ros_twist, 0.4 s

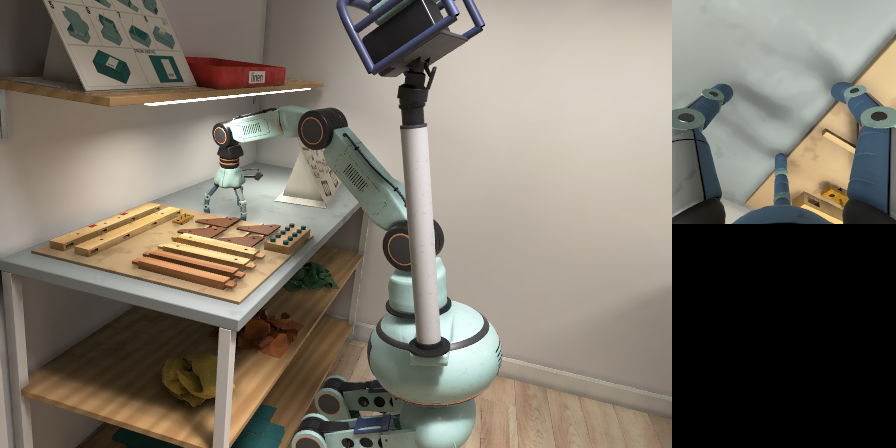R 581 -227 19, 0 -14 -99, 1 99 -14, 122, tips 0 -70 147, 60 30 147, -62 30 146. Base. Camera -128 1263 534, 22 -93 -31, -96 -27 12

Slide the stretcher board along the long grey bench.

twist: {linear: {x: -0.030, y: 0.128, z: -0.001}, angular: {x: 0.00, y: 0.00, z: 0.00}}
gripper: {position: 0.129}
thumb: {thumb_x: 0.000, thumb_y: 0.000, thumb_z: 0.000}
index: {index_x: 0.003, index_y: 0.009, index_z: -0.004}
middle: {middle_x: 0.001, middle_y: 0.005, middle_z: -0.002}
cmd_vel: {linear: {x: 0.000, y: 0.000}, angular: {z: 0.000}}
